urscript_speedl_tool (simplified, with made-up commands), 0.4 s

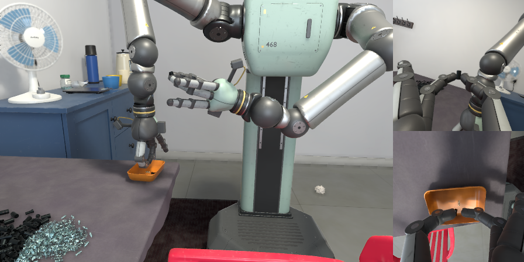R -140 304 757, 1 100 4, 20 -4 98, 9, tips 0 -14 128, 23 102 129, 0 12 131, -23 102 130. L -47 50 654, -93 -36 -8, -1 -21 98, 6, tips 0 13 145, 23 -93 137, 0 -11 146, -23 -94 136. Camera 334, 0 26 97, 100 0 0

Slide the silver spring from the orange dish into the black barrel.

right: speedl(in_tool([0.013, 0.003, 0.015, 0.00, 0.00, 0.09]), a=5)
right: rq_move(237)
right: set_thumb([0.000, 0.000, 0.000])
right: set_index([0.000, 0.000, 0.000])
right: set_middle([0.000, 0.000, 0.000])
right: set_ring([0.000, 0.000, 0.000])
left: speedl(in_tool([0.000, 0.000, 0.000, 0.00, 0.00, 0.00]), a=5)
left: rq_move(255)
left: set_thumb([0.000, 0.000, 0.000])
left: set_index([0.000, 0.000, 0.000])
left: set_middle([0.000, 0.000, 0.000])
left: set_ring([0.000, 0.000, 0.000])
